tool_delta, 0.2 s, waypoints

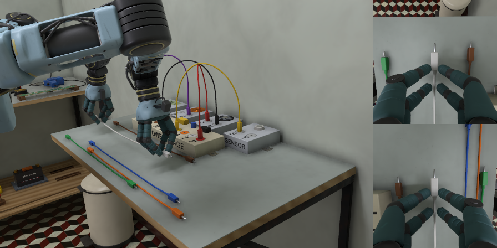R -93 345 875, 13 97 -19, -82 -1 -58, 10, tips 19 -14 131, 19 13 131, -19 11 130, -19 -11 130. L -335 345 1216, -14 97 18, 82 1 57, 10, tips 18 12 131, 19 -13 131, -19 -12 131, -19 10 131. Base. Camera 1199, -2 30 95, 100 7 0

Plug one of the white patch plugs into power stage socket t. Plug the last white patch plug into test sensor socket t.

R526500495500523500499t500500500i500500500m500500500r500500500 L480498484500523500497t500500500i500501500m500499500r500500500 B500500500
